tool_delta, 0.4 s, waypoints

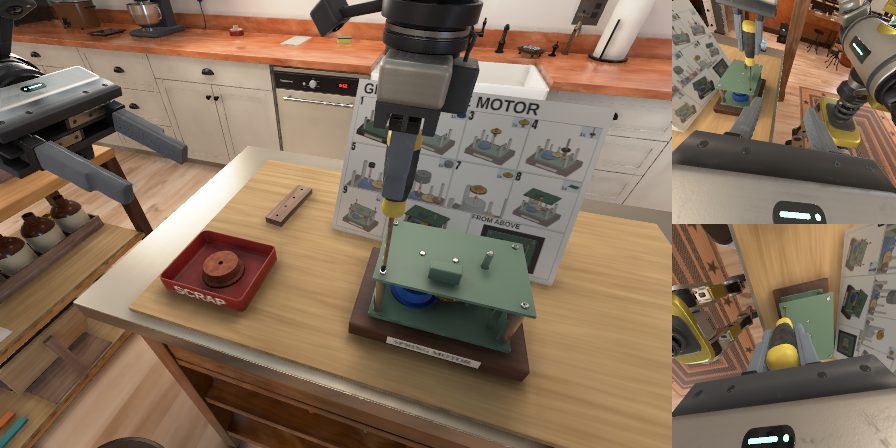R 63 175 277, -4 100 1, 28 0 96, 29. L -170 147 248, 89 35 -30, -32 0 -95, 59. Base. Head 18 41. Camera 461, 0 66 76, 100 0 0

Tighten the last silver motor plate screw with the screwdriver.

R500500497500499500490 L500499500 B500500500
